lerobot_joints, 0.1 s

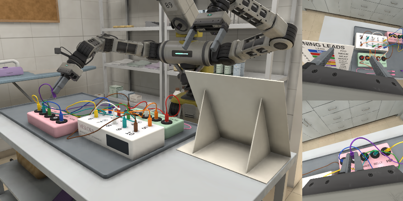R joints 103 30 -106 66 -112 58 57, 704 -237 169, 68 -14 -72, -20 -98 0, 11. L joints 122 62 -87 99 -85 84 25, 503 283 339, 60 -16 -79, -26 -97 0, 110. Torso joints 373. Base. Camera 1294 659 388, -78 -57 -26, -58 81 -2
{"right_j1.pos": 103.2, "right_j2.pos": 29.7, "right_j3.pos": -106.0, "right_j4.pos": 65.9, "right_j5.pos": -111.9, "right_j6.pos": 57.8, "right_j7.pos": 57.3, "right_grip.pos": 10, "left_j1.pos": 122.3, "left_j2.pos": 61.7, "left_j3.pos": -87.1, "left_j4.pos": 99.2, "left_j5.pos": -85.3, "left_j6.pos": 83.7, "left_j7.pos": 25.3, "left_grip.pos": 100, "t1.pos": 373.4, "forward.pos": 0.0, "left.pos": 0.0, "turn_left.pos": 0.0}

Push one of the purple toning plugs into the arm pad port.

{"right_j1.pos": 98.0, "right_j2.pos": 33.5, "right_j3.pos": -107.2, "right_j4.pos": 68.7, "right_j5.pos": -122.4, "right_j6.pos": 43.1, "right_j7.pos": 58.6, "right_grip.pos": 0, "left_j1.pos": 122.4, "left_j2.pos": 61.6, "left_j3.pos": -87.0, "left_j4.pos": 99.2, "left_j5.pos": -85.3, "left_j6.pos": 83.7, "left_j7.pos": 25.3, "left_grip.pos": 100, "t1.pos": 373.4, "forward.pos": 0.0, "left.pos": 0.0, "turn_left.pos": 0.0}
